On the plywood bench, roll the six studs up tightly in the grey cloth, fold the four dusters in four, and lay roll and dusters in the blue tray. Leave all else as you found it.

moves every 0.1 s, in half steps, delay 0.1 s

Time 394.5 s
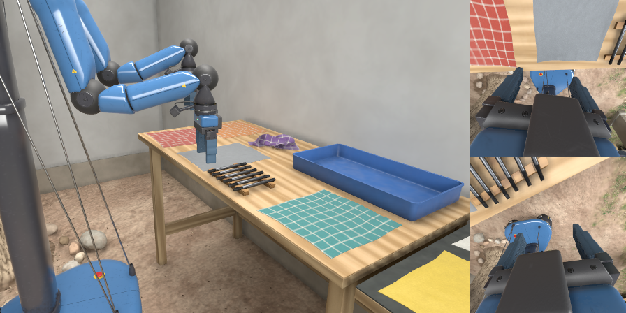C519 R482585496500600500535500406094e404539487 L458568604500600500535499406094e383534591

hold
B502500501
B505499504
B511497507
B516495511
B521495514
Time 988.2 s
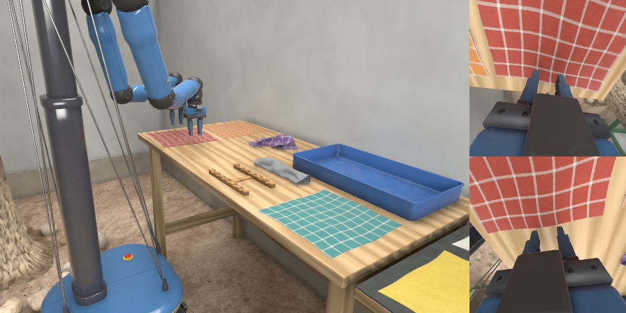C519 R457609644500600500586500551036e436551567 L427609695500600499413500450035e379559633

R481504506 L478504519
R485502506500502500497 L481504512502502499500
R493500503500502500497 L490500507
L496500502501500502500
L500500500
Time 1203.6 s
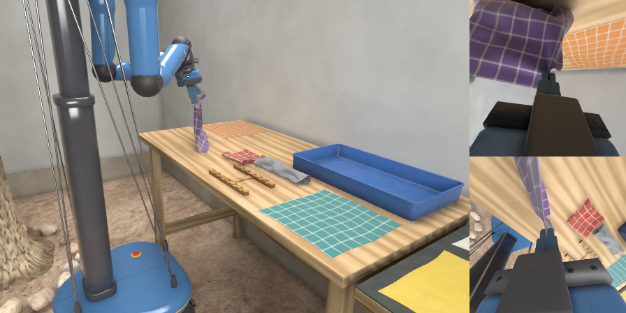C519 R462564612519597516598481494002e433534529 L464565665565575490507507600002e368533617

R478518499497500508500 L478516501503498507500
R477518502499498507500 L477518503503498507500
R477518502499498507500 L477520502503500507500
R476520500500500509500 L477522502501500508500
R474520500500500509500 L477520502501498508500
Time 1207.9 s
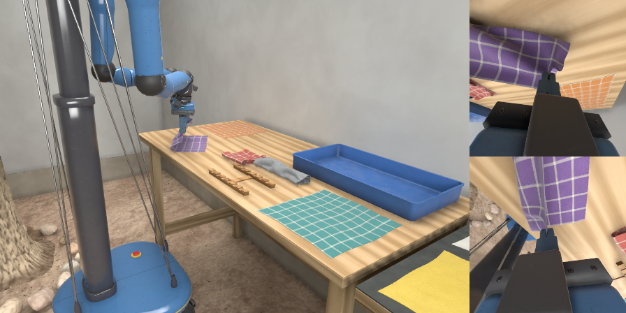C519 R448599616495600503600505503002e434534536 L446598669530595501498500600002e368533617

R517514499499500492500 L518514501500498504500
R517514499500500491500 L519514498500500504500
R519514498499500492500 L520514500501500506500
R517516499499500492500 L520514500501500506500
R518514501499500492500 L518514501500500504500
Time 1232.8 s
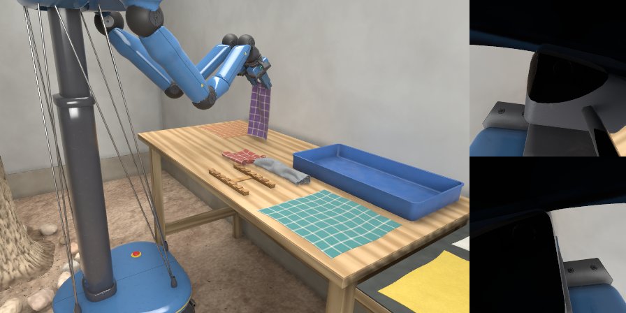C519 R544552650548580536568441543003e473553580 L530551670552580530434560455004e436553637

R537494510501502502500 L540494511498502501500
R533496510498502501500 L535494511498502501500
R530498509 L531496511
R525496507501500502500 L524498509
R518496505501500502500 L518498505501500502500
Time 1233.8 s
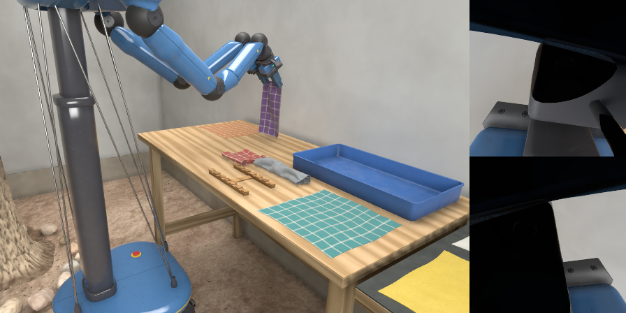C519 R555551653546581535569442543003e481545583 L542550674551581529432558455004e445543640

hold
hold
hold
hold
hold
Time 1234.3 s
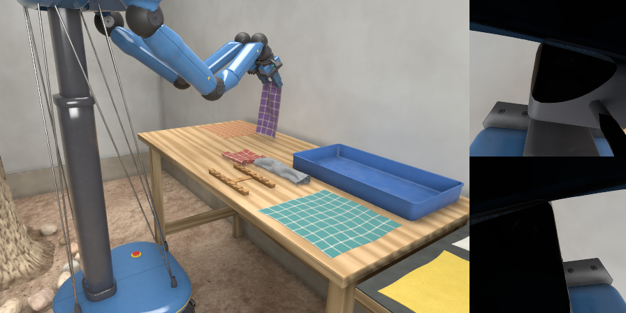C519 R555551653547581535569442543003e481545583 L542550674551581529432558455004e445543640

hold
hold
hold
hold
hold
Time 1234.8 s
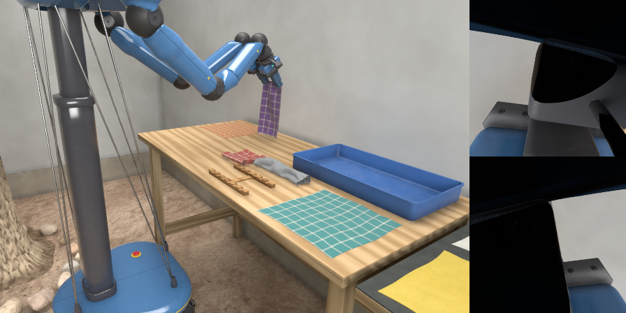C519 R555551653547581535569442543003e481545583 L542550674551581529432558455004e445543640

hold
hold
hold
R500502500 L499504498
R499506498 L499508498
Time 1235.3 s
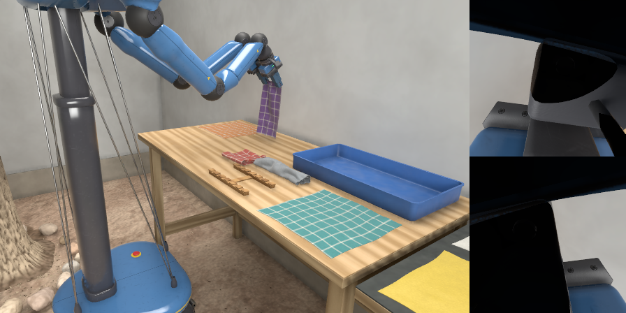C519 R555551653547581535569442543003e481545583 L542550674551581529432558455004e445543640

R497512497 L497510499
R497514497 L496512500
R495514498 L495514498
R495514498 L495516498
R494514496 L494516496
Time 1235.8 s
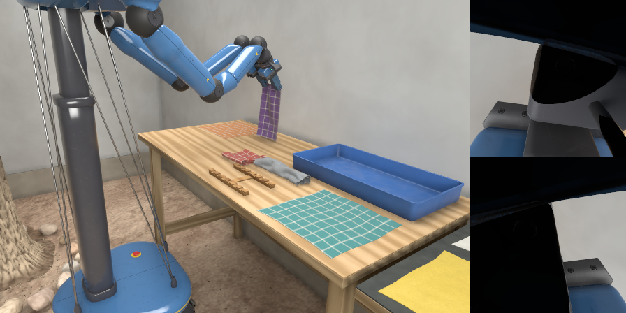C519 R555554653546581535569442543003e480547582 L541553673551581529432558455004e443545640

R494514496 L494514496
R494514496 L494514496
R494512496 L494512496
R493508494 L491508495
R490506493 L490506493
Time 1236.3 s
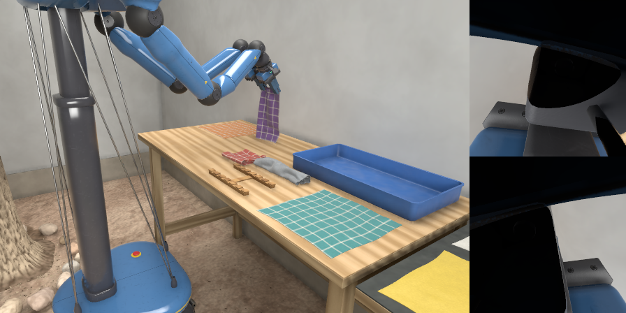C519 R553558652547581535569442543003e478550581 L539557672551581529432558455004e441547639

R488506492 L489506494
R488506492 L488504492
R487504490 L485504491
R484504489 L485504491
R484504489 L484506489
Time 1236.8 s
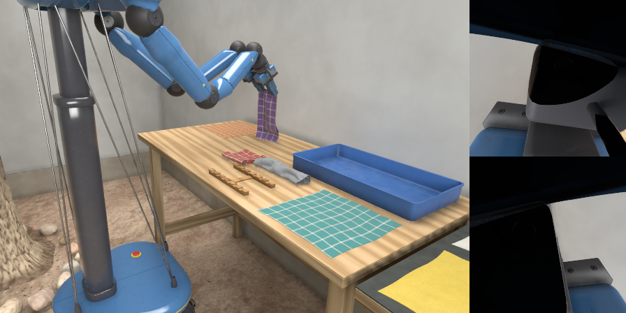C519 R550560650547581535569442543003e476552579 L536559670551581529432558455004e438550638

R484504489 L483504490
R484506489498500501500 L483506490
R484506489 L484506489
R484508489 L484508489
R483510490 L483512490
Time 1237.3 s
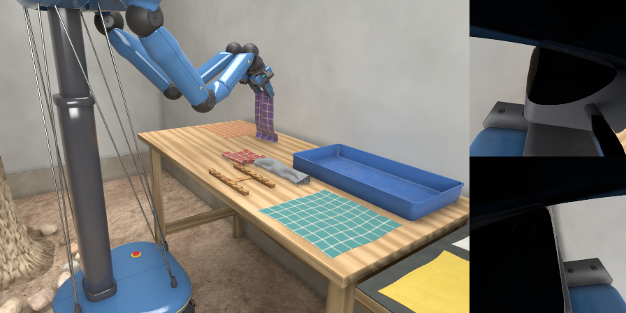C519 R545562647546582534569442543003e473556577 L532561667551581529432559455004e435554636

R482512488 L482512488499500503500
R482514488498500501500 L482514488
R481516486499500503500 L482516488
R479516487499500503500 L480516489498500501500
R479520487497500503500 L479518487497500503500
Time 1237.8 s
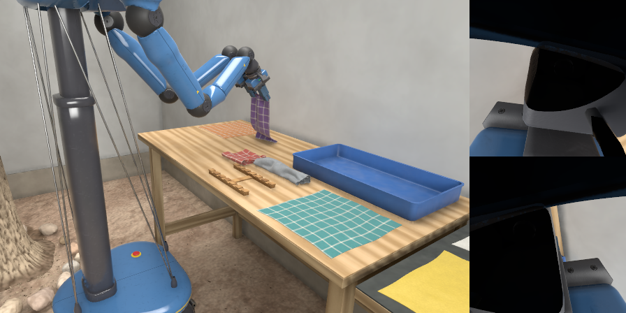C519 R540566644545582534570443543003e469560573 L527565664550582528432557455004e431558634

R479520487 L479520487
R478522485497500503500 L478522485497500503500
R478522485 L478522485498500505500
R478522485497500503500 L478522485498500505500
R478524485498502505500 L478524485
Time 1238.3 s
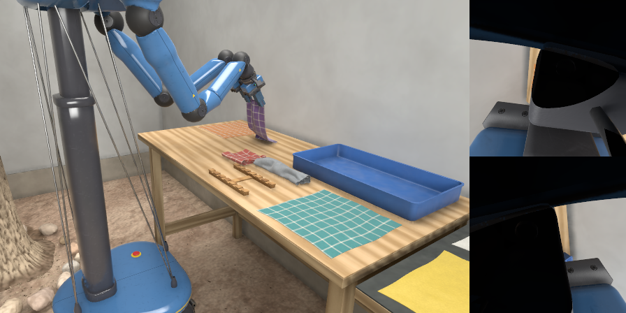C519 R534572640543584532571446545003e465563570 L521571660547584526430554454004e426561633

R479524487498502505500 L479524487497502503500
R479522487497500503500 L477524488498502505500
R478522485497498503500 L477524488498500505500
R478524485497500503500 L478524485497500503500
R481522486497500503500 L481522486497500503500
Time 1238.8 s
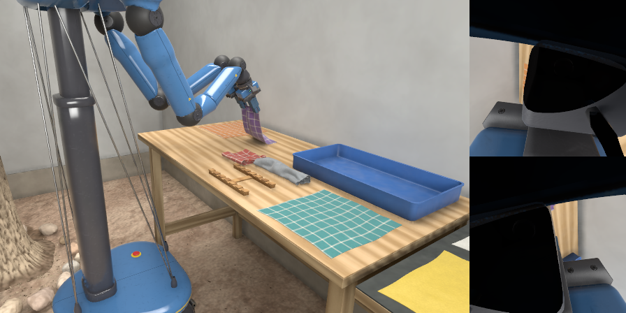C519 R528578636540587530574450546003e461567566 L515578657544586524427550453004e420565631

R481522486498500505500 L480522489498500505500
R482522488498500505500 L483522490498500505500
R483522490497500503500 L483522490497500503500
R483520490497500503500 L483520490497500503500
R485518491497500503500 L485516491
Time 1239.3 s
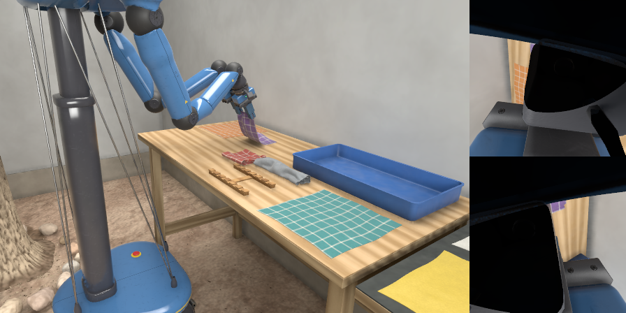C519 R523585633536589528575454547003e457569562 L510584653541589522426546452004e416568630

R487516490497500503500 L487516490499500503500
R488514492 L488516492497500503500
R490512493499500503500 L490512493
R491510495 L491510495499500503500
hold
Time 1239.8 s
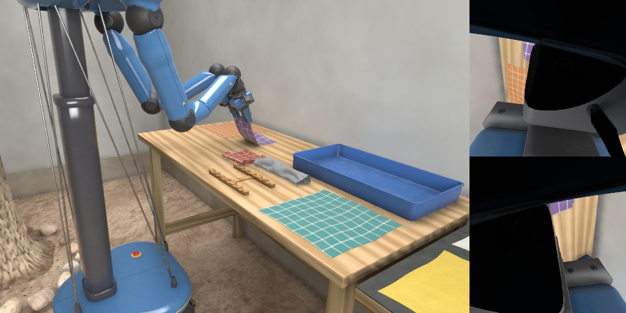C519 R520589631534590527577457548003e455570560 L507588651539590520425544451004e412569629

R499502498 L497502499
hold
hold
R500498500
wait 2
R503494501 L503494503
R506490504 L506490504502500499500
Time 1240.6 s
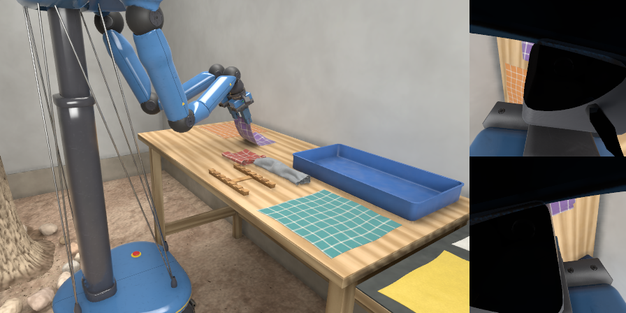C519 R520589631534590527577457548003e455571559 L506589651539590520424543451004e412569629

R510488507501500497500 L510488507501500497500
R512486508 L512484508501500497500
R515482509501500497500 L515480509503500497500
R517478510503500497500 L517478510503500497500
R518478512503500497500 L518478512503500497500
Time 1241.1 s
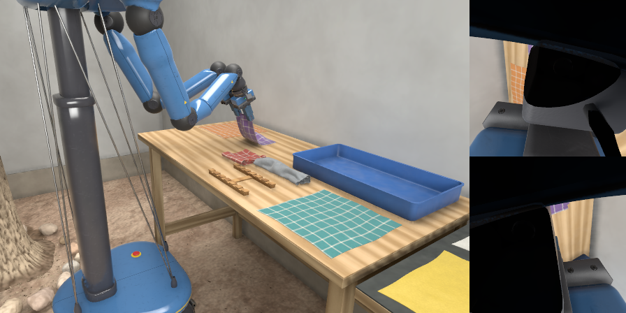C519 R523586633535589527576455547003e457569562 L509585653540589521425546452004e415568630

R519476514503500497500 L519476514503500497500
R521474513502500495500 L522476515503500497500
R523474514502500495500 L522474515503498497500
R524474516503500497500 L522472515502498495500
R523474514503500497500 L522472516503500497500
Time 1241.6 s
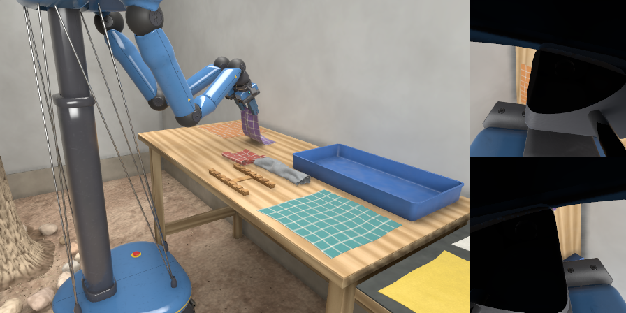C519 R528579636539587530574451546003e461567565 L515578657543587524427549452004e420565631

R524472516503502497500 L524472516503500497500
R526472515503502497500 L524472516503500497500
R526472515502500495500 L524472516503500497500
R524474516 L524474516503500497500
R524474516501500497500 L524474516
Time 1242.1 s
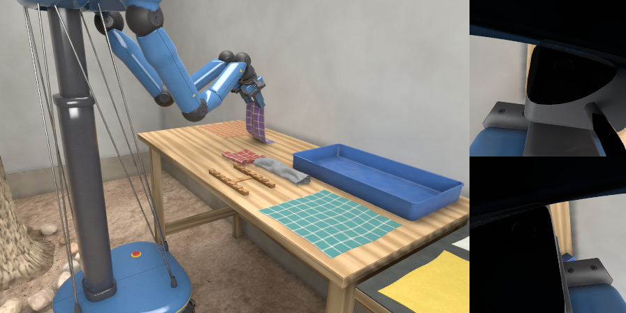C519 R535572641542585532572448545003e466563570 L522571661546585526429553453004e427561633

R524474516503500497500 L524474516501500497500
R523476514 L524476516500500496500
R523476514501500497500 L524476516503500497500
R524476516501500497500 L522476516
R524478516 L522478516501500497500
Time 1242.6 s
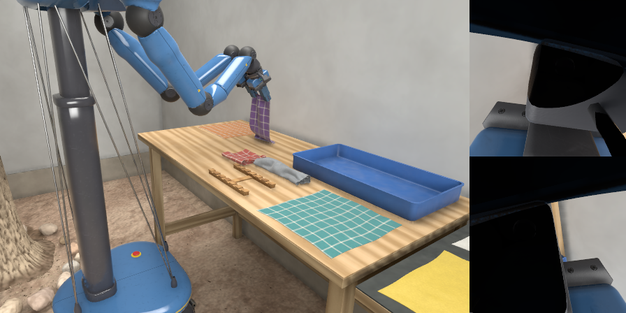C519 R542565645544584533571445544003e471558575 L529564665549583527430555454004e433556635

R524478516501500497500 L524478516
R527478517 L527478517
R530476518 L530476518502500499500
R530476518502500499500 L528476518
R528478518 L528476518501500497500
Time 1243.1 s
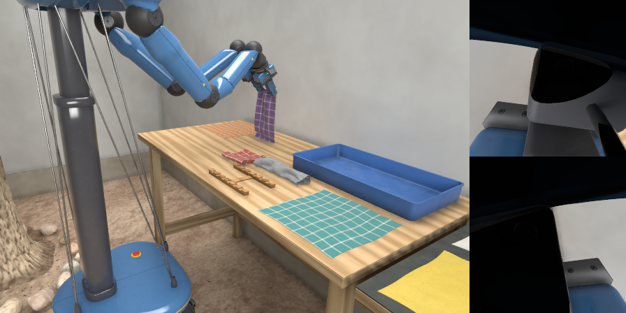C519 R550559650545583533570444544003e477551580 L536558670549582527431557455004e439549638

R528478518501500497500 L528478518
R527478517 L527478517
R524480516 L524480516502500499500
R522482515502502499500 L522482515
R520484511 L519484514501500497500
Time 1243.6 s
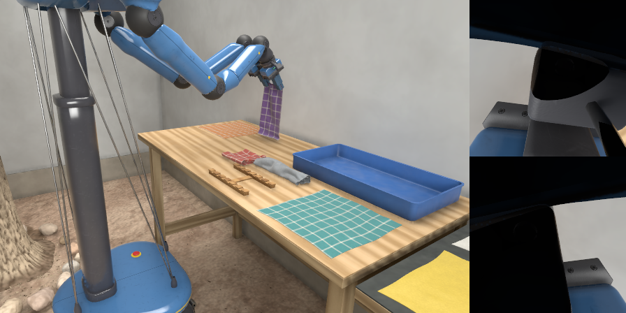C519 R558554655546582534570443544003e482544584 L544553675550582528432558455004e446541641

R517488508 L516486511
R512490508 L512490508
R506494504 L506494504
hold
hold
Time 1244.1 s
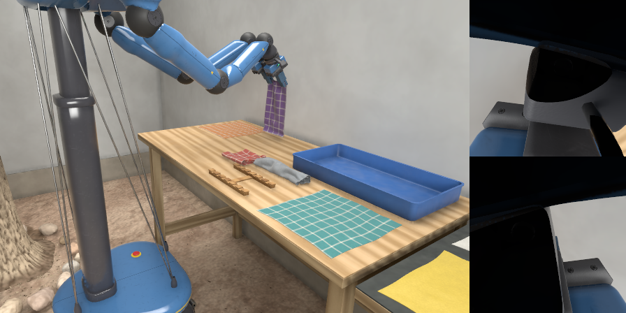C519 R562551657546582534570443543003e485539586 L548550678551581528432558455004e448537643

hold
hold
R500498500
L499498498
hold
hold
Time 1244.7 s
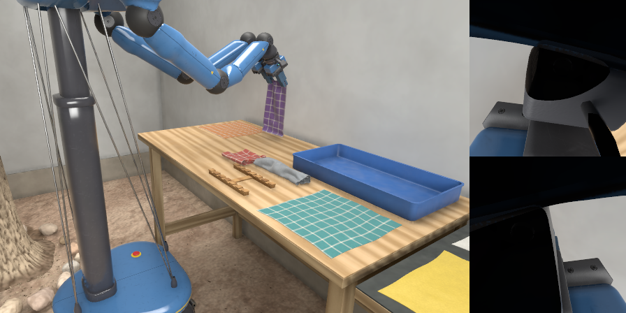C519 R562551657546582534570443543003e485539586 L548550677551581528432558455004e448537642

hold
hold
hold
hold
hold
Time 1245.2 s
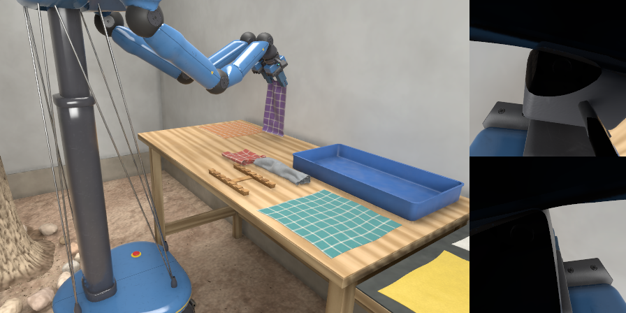C519 R562551657546582534570443543003e485539586 L548549677551581528432558455004e448537642

hold
R497500499 L497500499
R491500495501500497500 L491500495
R484500489 L483500490502500499500
R478498484501500497500 L476498484501500497500
R471498480 L471500480501500497500
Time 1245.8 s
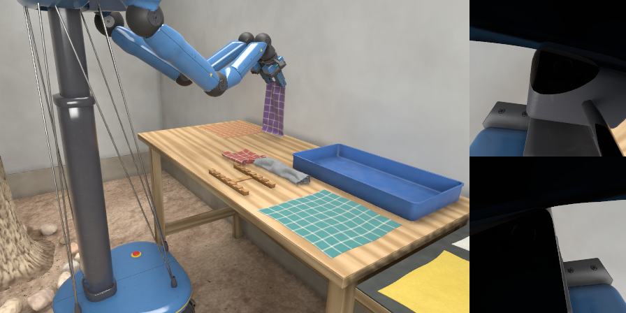C519 R559551656547581535569441542003e484542585 L545550676552581529433559456004e447539642

R466500478501500497500 L466500478503500497500
R464502477503500497500 L464502477503500497500
R460502474503500497500 L460502474503500497500
R457502471502500495500 L457502471503500497500
R453502468502500495500 L453502468503500497500
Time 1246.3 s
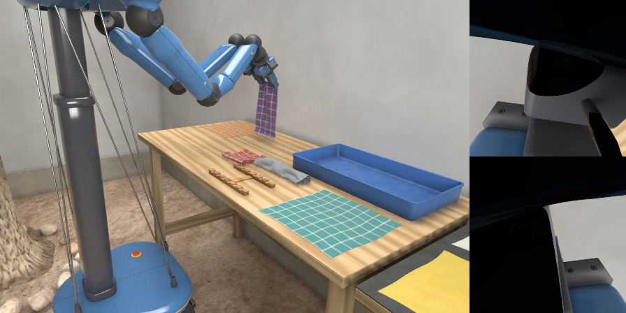C519 R549551649550579536567438541003e477551580 L536550669555578530435562457004e440549638

R451500467503500497500 L451502467503498497500
R448500466503500497500 L448502466503498497500
R448502466502500495500 L448502466502500495500
R448502466502500495500 L448502466504500494500
R447502464502500495500 L446502467505500496500
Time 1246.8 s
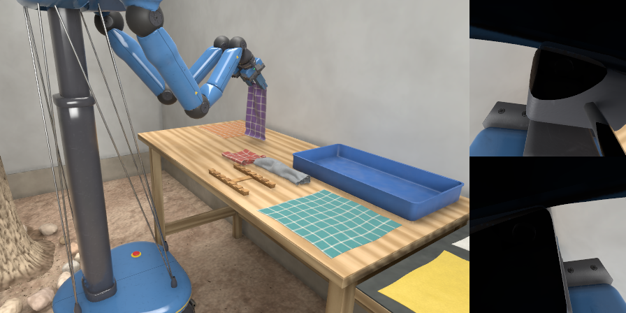C519 R535551640554575539564434539003e467561573 L522550660558574533438567459004e430559632

R447502464504500494500 L447502464503500497500
R448502466 L448502466503500497500
R451502467503500497500 L450502465503500497500
R451502467502502495500 L451502467502500495500
R453502468502502495500 L454502470502500495500
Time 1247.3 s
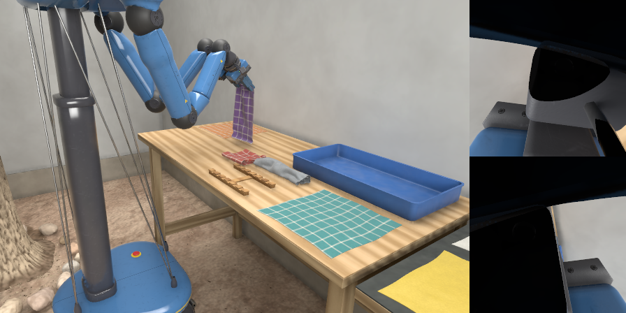C519 R521552630557571541561430537003e457569564 L507551650561571535441571461004e417567627

R455500472503500497500 L455500472503500497500
R459500472503500497500 L457502473503500497500
R463502475503500497500 L463502475503500497500
R466502478501500497500 L467502480503498497500
R471500480501500497500 L471500480
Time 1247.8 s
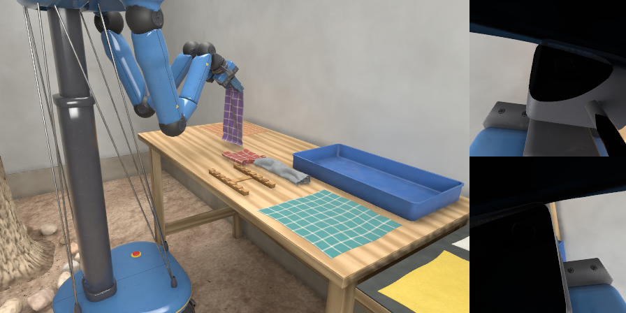C519 R509552622560568543558427535003e447573555 L495552643564567537444574463004e406572623

R478500484 L476500484502500499500
R482502488 L482500488
L490502493
R497500499 L497500499
hold
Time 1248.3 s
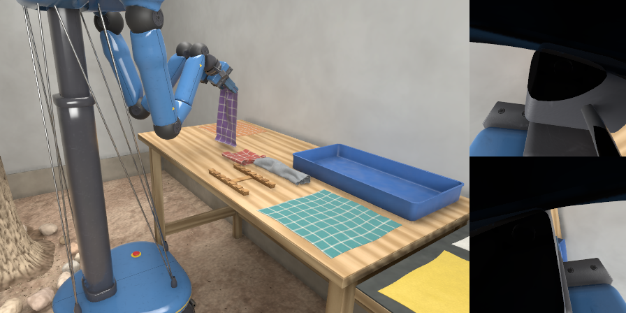C519 R504553619561567543557426535003e444575550 L490552639565566538445575463004e401573622

hold
hold
R500502500501500497500 L500502500
R502506499 L500506500
R502508499500500500500 L501510502
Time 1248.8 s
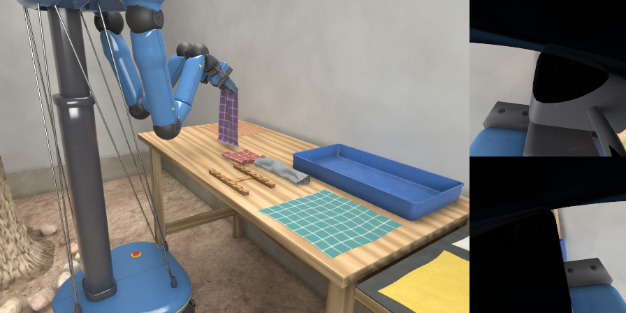C519 R504553619561566543557425534003e443575550 L491552639565566537445575463004e401573622

R503510501 L503510501
R503512503 L503510503
R503512503 L503512503
R505512502 L505514502
R505512502 L506512504
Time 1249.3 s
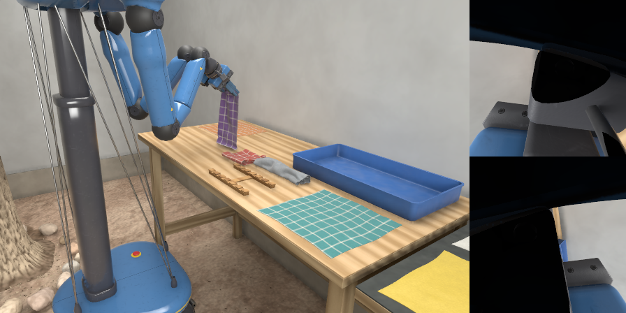C519 R505556620561567543557426535003e442575548 L492555640565566537445575463004e399574622

R506510504 L506510504
R506510504 L506510504
R506508504 L507508506
R507506506 L507506506
R510506507499500503500 L509506505
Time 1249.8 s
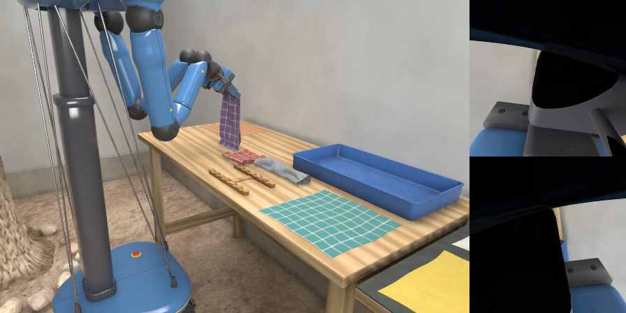C519 R507559621561567543557426535003e442576547 L494558641565566537445575463004e398574622

R511506506 L510504507498500501500
R512504508499500503500 L512504508497500503500
R512504508497500503500 L512504508498500505500
R514504507497500503500 L513506510
R515504509497500503500 L513506510497500503500
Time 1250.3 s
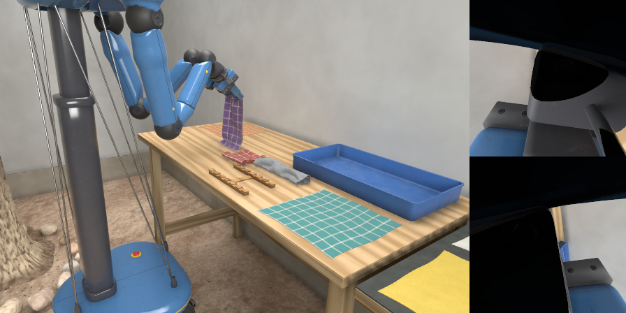C519 R510561623559569542559428536003e444575549 L497560643563569536443573462004e401574623

R513506510497500503500 L513506510497500503500
R512508508497500503500 L513506510497500503500
R515508509497500503500 L515508509497500503500
R515510509497500503500 L515508509498500505500
R517512510497500503500 L516512511
